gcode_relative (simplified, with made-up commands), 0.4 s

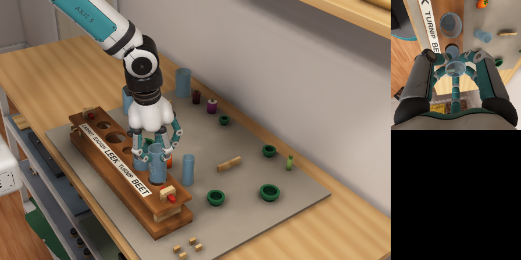R 463 -149 1046, 14 -1 -99, 56 -82 9, 39, tips 0 -27 147, 25 -8 147, 16 22 146, -17 23 146, -27 -9 146. Base. Camera 3 -905 1729, 49 65 -58, 82 -58 4

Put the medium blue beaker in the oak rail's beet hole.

G91 G1 X1.1 Y0.5 Z-9.1 A0.3 B0.9 C0.0 S23.9
M100 (thumb) 0.0 0.0 -1.1
M100 (little) 0.9 -1.5 0.1
